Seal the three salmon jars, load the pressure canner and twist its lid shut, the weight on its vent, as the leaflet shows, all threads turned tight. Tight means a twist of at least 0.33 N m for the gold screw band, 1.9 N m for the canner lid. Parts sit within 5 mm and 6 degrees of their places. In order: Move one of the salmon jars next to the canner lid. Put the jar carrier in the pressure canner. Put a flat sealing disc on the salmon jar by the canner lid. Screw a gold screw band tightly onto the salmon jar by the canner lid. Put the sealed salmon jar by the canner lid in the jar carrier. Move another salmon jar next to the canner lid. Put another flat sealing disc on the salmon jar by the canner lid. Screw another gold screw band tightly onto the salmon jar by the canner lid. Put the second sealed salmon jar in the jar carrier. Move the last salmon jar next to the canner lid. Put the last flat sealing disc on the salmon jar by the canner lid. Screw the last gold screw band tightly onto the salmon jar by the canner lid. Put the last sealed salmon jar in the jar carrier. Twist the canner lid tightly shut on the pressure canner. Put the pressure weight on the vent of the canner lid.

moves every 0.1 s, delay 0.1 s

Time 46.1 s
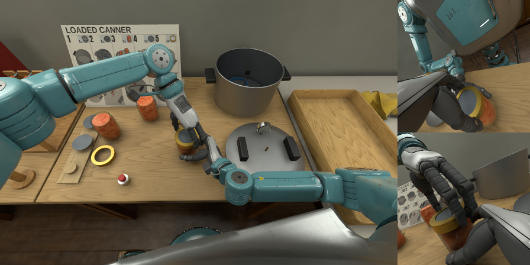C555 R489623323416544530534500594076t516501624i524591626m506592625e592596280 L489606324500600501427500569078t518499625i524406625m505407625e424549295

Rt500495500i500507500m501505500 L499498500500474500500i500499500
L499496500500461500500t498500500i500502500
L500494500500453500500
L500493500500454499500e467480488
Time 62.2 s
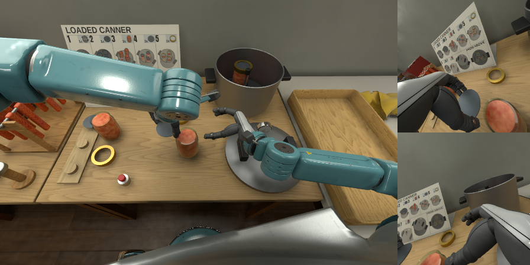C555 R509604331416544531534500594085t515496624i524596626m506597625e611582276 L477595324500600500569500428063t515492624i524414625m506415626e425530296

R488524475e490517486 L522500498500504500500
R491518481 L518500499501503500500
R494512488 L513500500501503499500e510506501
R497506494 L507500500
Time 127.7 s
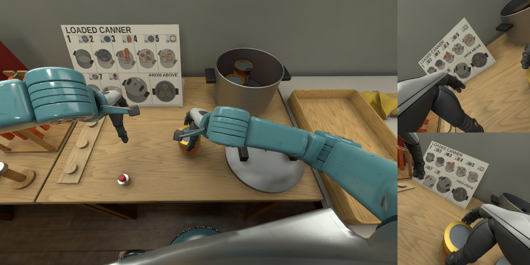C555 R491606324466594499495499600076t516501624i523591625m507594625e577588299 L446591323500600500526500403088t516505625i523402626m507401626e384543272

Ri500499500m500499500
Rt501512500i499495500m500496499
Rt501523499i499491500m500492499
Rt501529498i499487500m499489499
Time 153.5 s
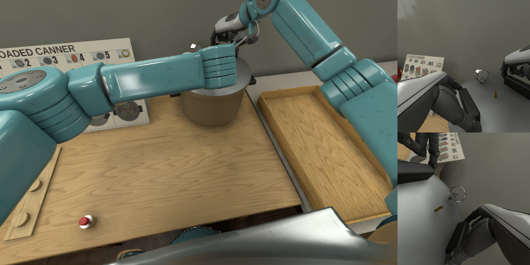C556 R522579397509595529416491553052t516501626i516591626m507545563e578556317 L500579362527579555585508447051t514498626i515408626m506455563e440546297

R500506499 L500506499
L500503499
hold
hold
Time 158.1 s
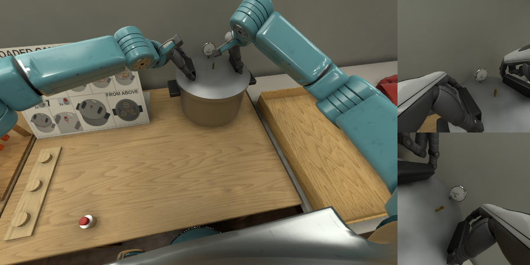C555 R531582384527595515481490598052t513503626i516595626m507545563e579563315 L490582376559578518519508402053t518500626i515408626m506455563e413543292

Rt500498500i500501500 Lt501502500i500499500
Rt500498500i500500501 Lt501502500i500499501
Rt500498500i500500501 Lt501502500i500499501
L500501500500499500500
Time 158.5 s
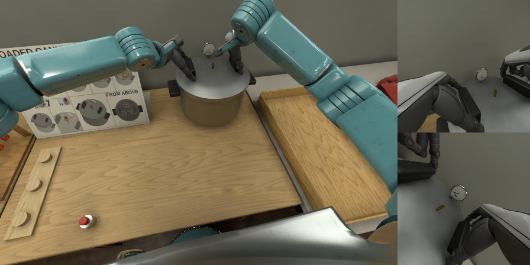C555 R531582384527595514479491597058t513499626i515599625m507545563e579563315 L490582376559579519520508402060t518504625i515402626m506455563e414543293

R500501500 L500499500
R500496500i500496501 L501490500i499505501
R500490500t500501500i500495501 L499481498500501500500t502498500i499506501
R500482500500501500500 L494478489500502500500
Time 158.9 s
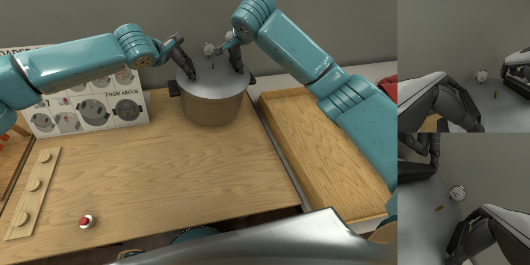C556 R531581384527595514479492597059t513499626i516599626m507545563e579563315 L490579376559578519520508402060t518505625i515404627m506455563e413542292

R502478498t500501500 L486484479499503501500t500499500i500497499m500501502
R508479491499500501500t500502500 L479496468499505500500t498501500i500495499m500501504e465494483
R517483485498500503500t501498500i500504500m500499505 L474508460499506500500t497503500i500494499m500500506e459501477
R523488480498500504500t502495499i500505499m500498507 L472514456499506500500t498503499i501496499m500500506e457505472
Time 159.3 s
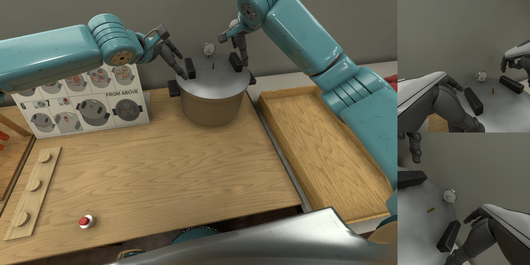C555 R533572382526596513480492598055t513501626i516596626m507545563e579559316 L483575365560579515515508401060t518504625i514402626m506456566e404538288

R526492477497500504500t502493499i500505499m500498508 L472516455498507500500t498503499i501497499m500500506
R527494476497500504500t501495499m500500506 L472516455498507500500m500500505
R527494476497500504500t501496499m500501504 L472515456498507500500
R527495475496500504500 L472516456498507500500i500496499m500500502
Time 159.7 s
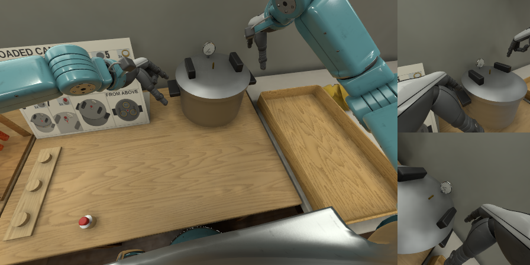C555 R544569372520598510480494598064t515494625i515602625m507543572e591560311 L471581346561579509506506400063t516507624i515403626m506456573e387541276

R527495476496501504500 L472516455499507500500t500501500e470499460
R527495476497501504500t500499500 L472516455499507500500e473497458
R527495476497500504500m499500501 L472515456498507500500e476499456
R526495477497500504500 L472516456498507500500e479499454
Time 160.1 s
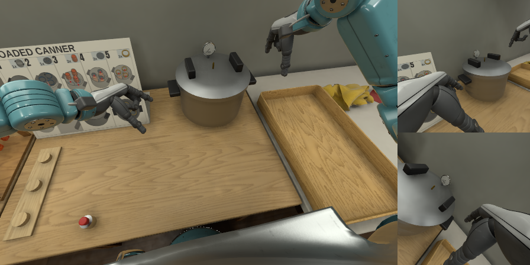C555 R555566361514599506481497598066t515492624i515602625m507544573e603560303 L460587327561579502496505400066t515508624i515399625m506456574e374541259

R524495479497501504500m500500501 L472516456498507500500
R521496482497501503500 L472516456498507500500
R517497485497500502500 L472515456499507500500
R512497489498500502500 L472515457499507500500
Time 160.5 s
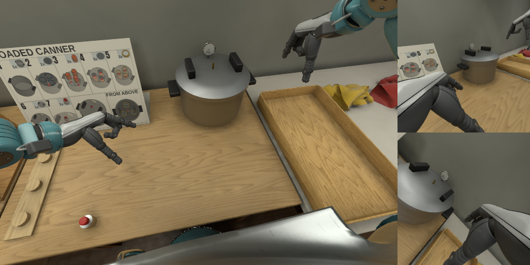C555 R565565353509600502482500598066t515492624i515602625m506544574e613557294 L447594308561579494487503401066t515508624i515399625m506456574e366541238

R508498493 L473515457498507500500
L472516456498507501500
R501500499 L472516456499507501500
L473516456499507500500
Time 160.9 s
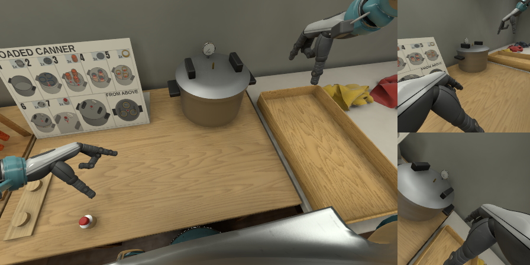C555 R567564350507600501482501598066t515492624i515602625m506544575e617556289 L435600289560579488478502402066t515508624i515399625m506456574e364541216

L474516457498507500500
L475517460499507500500e509499465
Re502497499 L478519466499506501500e509502473
L485518477499505501500
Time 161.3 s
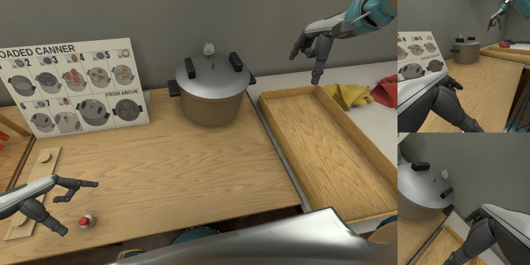C555 R567564350507600501482501598066t515492624i515602625m506544575e617555289 L424607271559579481469500405066t515508624i515399625m506456574e368539198

L492516487
L497510495
hold
hold
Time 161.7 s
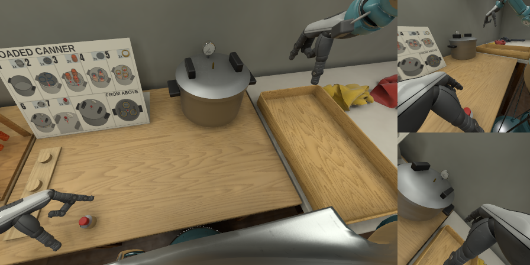C555 R567564350507600501482501598066t515492624i515602625m506544575e618555289 L421613266558579479466499406066t515508624i515399625m506456574e369540194

L500501500
L499509501t500494500i500505500
L499518502501500499500t500488500i500511500
L499519502t500489500i500511500
L499515501t500490500i500511500
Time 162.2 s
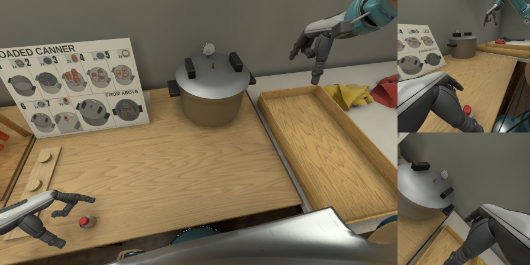C555 R567564350507600501482501598066t515492624i515602625m506544575e618555289 L421616266558579479466500406057t515502625i515405626m506456574e368540197

L500511500t500489500i500512500
L500509500t500488500i500511500
L500505500t500489500i500510500
Lt500497500i500505500
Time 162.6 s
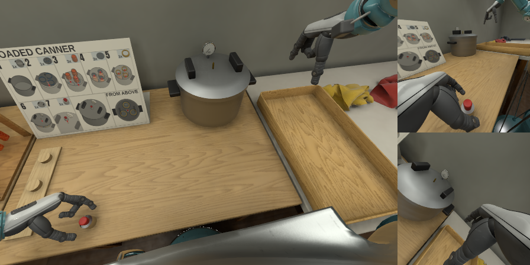C555 R567564350507600501482501598066t515492624i515602625m506544575e618555289 L421622267558579479466500406036t515489625i515419626m506456574e367541201

Lt500498500i500503500
Lt500498500
Lt500500499i500502500
Lt500496499i500507499m500500499
Lt500496500i500505500m500500501
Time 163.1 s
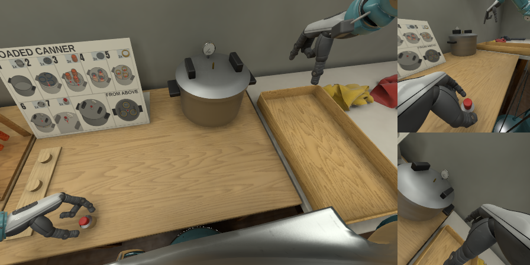C555 R567564350507600501482501598066t515492624i515602625m506544575e618555289 L421622267558579479466500406028t515483624i515425626m506456574e367541201

Lt500496500i500505500m500500501
Lt500496500i500504500m500500501
Lt500496500i500505500
Li500505500
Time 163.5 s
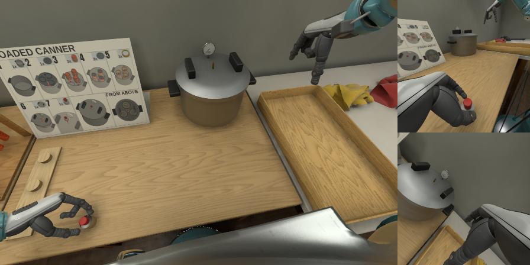C555 R567564350507600501482501598066t515492624i515602625m506544575e618555289 L421622267558579479466500406020t516479624i515431625m506457575e367541201

Lt500496500i500505500
Lt500496500i500505500
Lt499496500i500505500
Lt499496500i500505500
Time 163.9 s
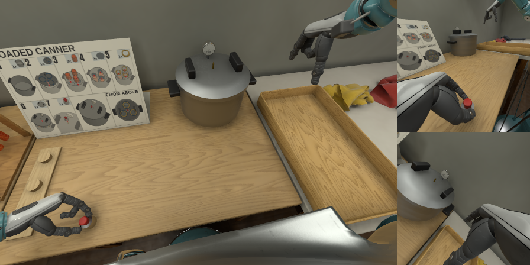C555 R567564350507600501482501598066t515492624i515602625m506544575e618555289 L421622267558579479466500406013t516474624i516437626m506457575e367541201

Lt500496500i500501500
Lt500496500
Lt500498500i500504499m500500499
Lt500494498i501510497m500500497
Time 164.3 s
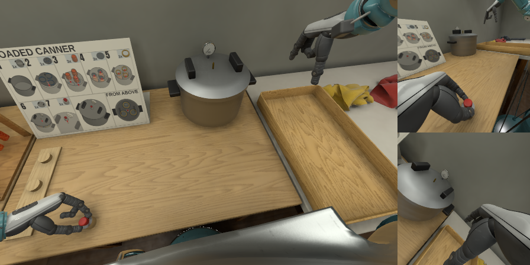C555 R567564350507600501482501598066t515492624i515602625m506544575e618555289 L421622267558579479466500406009t515471625i516438626m506457575e367541201

Lt501489497i502515496
Lt501488496i502514495m500500497
Lt501486496m500500497
Li502513495m500500497
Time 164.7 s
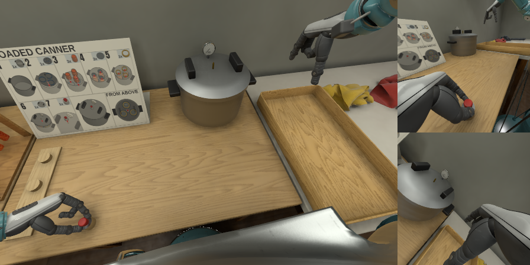C555 R567564350507600501482501598066t515492624i515602625m506544575e618555289 L421622267558579479466500406008t515471624i516441626m506456571e367541201

Lm500500497
Lm500500497
hold
L501498501m500500497
L504488505500499500500
L508476510500497500500m500500497
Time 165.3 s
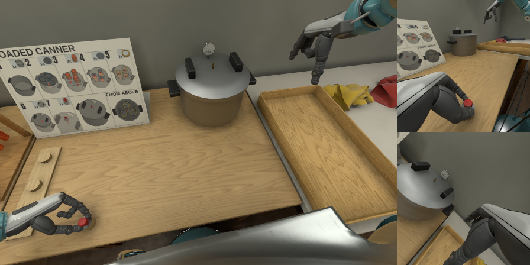C555 R567564350507600501482501598066t515492624i515602625m506544575e618555289 L421622267558579479466500406008t515471624i516441625m506456567e367541201

L516469520500495500500
L523469529500492500500
L528471535500491500500m500499498
L529474537499490500500
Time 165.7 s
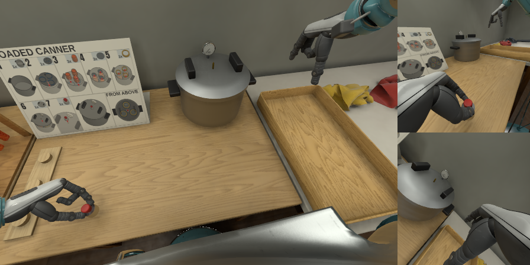C555 R567564350507600501482501598066t515492624i515602625m506544575e618555289 L427611275559579484473500404007t515471624i516441625m506456564e367540202

L529476537500490500500
L529477536500490499500
L529477537500490499500
L529476538500489500500
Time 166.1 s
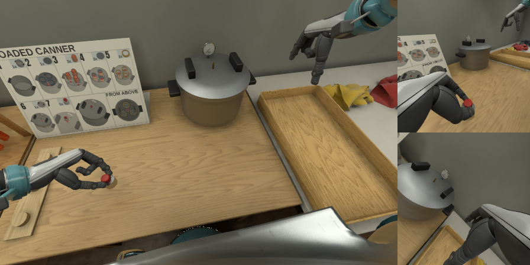C555 R567564350507600501482501598066t515492624i515602625m506544575e618555289 L440600291560579491486500401008t515471624i516441625m506455563e364541217

L530476538500489500500
L530476538501489499500
L529476539501489499500
L529476538500489499500
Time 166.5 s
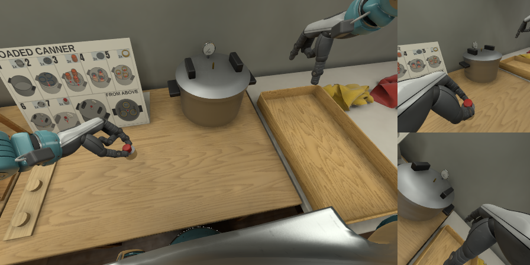C555 R567564350507600501482501598066t515492624i515602625m506544575e618555289 L453590307561579500500500400008t515471624i516441625m506455563e366543238

L530476538500490500500
L530476538500490500500e526493552
L530477537500490500500e530490549
L530477537501490500500e533489545
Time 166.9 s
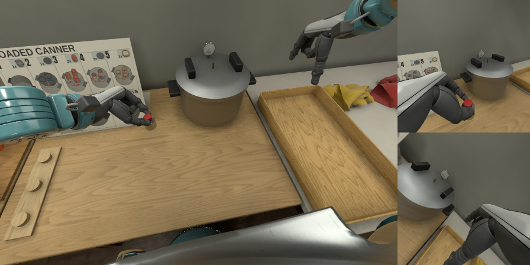C555 R567564350507600501482501598066t515492624i515602625m506544575e618555289 L466580324561579509515500401008t515471624i516441625m506455563e375542261

L531479538501490500500e537490542
L532481539500490500500e539490539
L532484540500490500500e543491536
L532487540500490500500e545493532
